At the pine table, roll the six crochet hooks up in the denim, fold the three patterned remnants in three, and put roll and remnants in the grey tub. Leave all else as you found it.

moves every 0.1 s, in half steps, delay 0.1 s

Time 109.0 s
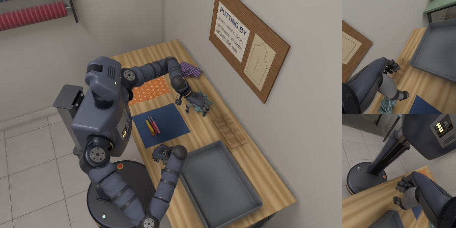C552 R488807412507599511415501552019t515530624i521564625m504564625r488564622l472567609e477775328 L533782471500600500402500518070t515496625i521411625m504411625r488410622l472408608e499768549

L500500504 B486500501
B473500501
B460500500
B449500499
B442500499
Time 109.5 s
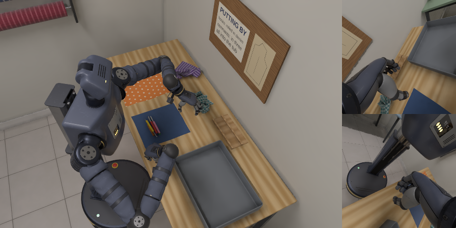C552 R475807415507599510415500552019t515530624i521564625m504564625r488564622l472567609e467775330 L520782474500600500402500518070t515496625i521411625m504411625r488410622l472408608e488767551

B440500500
B442500501
B448500501
B458500500
B470500500
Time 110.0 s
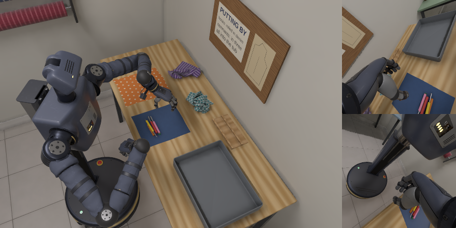C552 R444807421507599510414501552019t515530624i521564625m504564625r488564622l472567609e437775336 L489782480500600500402500518070t515496625i521411625m504411625r488410622l472408608e458767556

B484500500
B496500504
R506502500 B501500515
B501500530
B500500544
